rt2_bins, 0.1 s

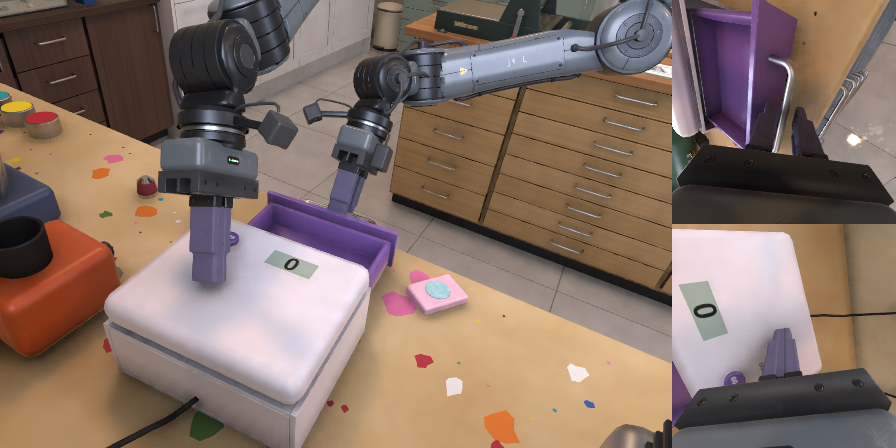R 721 -19 128, 50 34 -79, 85 -1 53, 0. L 453 -20 43, 59 6 -80, -80 -9 -60, 25. Camera 966 250 454, -71 -38 -60, -52 85 7

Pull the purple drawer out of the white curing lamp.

0 128 128 128 128 128 128 255 128 128 128 128 128 128 178
